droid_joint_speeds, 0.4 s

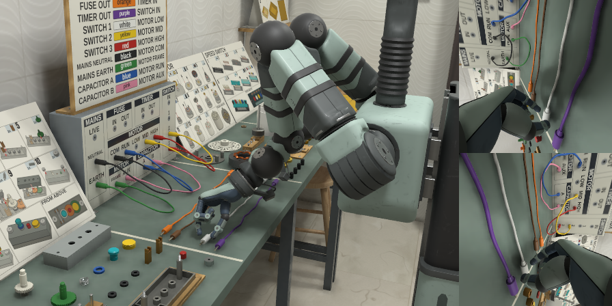R joints 139 -15 43 140 67 8 33, 383 -184 21, 0 -59 -81, 100 0 1, 11, tips 13 23 105, 13 56 105, 5 37 62, -8 34 55. L joints 138 -12 40 143 68 13 32, 386 200 21, 3 58 -81, -100 3 -1, 11, tips 13 -23 104, 13 -56 105, 6 -37 62, -8 -34 55. Torso joints 659. Base. Camera -45 1185 566, 34 -88 -32, -93 -37 3

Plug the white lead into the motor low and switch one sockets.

[-0.15, 0.01, 0.00, -0.04, 0.11, 0.06, 0.04, 0.87, 0.000, 0.000, 0.000, 0.000, 0.000, 0.000, 0.000, 0.000, 0.000, 0.000, 0.000, 0.000, -0.09, -0.05, -0.05, -0.03, 0.00, 0.06, 0.06, 0.87, 0.000, 0.000, 0.000, 0.000, 0.000, 0.000, 0.000, 0.000, 0.000, 0.000, 0.000, 0.000, -0.001, 0.000, 0.000, 0.000]
